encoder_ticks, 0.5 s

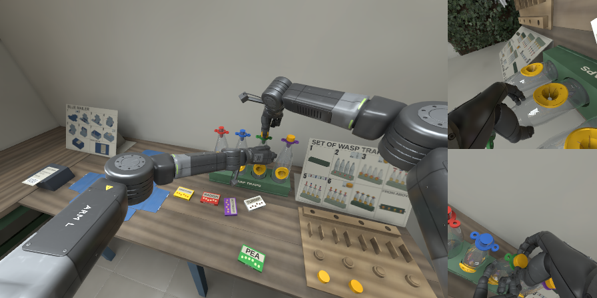R joints 107 24 -105 68 75 -71 64, 653 -171 307, -1 1 -100, 96 -29 -1, 22, tips 14 29 124, 24 65 125, 6 67 125, -10 41 58, -21 40 53. L joints 83 2 -104 60 23 -4 -7, 646 -173 205, 89 -26 -37, 28 96 0, 53, tips 14 -12 124, 23 -81 125, 6 -79 125, -10 -43 56, -22 -42 51. Torso joints 359. Base. Head 0 36. Camera 85 -2 646, 80 0 -59, 0 -100 0
3268,2323,857,2817,2899,1244,2775,22,14,29,124,24,65,125,6,67,125,-10,41,58,-21,40,53,2996,2073,867,2735,2306,2005,1964,53,14,-12,124,23,-81,125,6,-79,125,-10,-43,56,-22,-42,51,359,0,0,2048,2049,2457

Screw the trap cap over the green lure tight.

3250,2157,834,2606,2888,995,3124,7,18,52,116,22,54,121,5,54,120,-10,43,56,-22,42,51,2996,2072,868,2735,2305,2002,1963,38,16,-44,118,23,-63,123,6,-65,121,-11,-43,56,-22,-42,51,359,0,0,2048,2051,2458
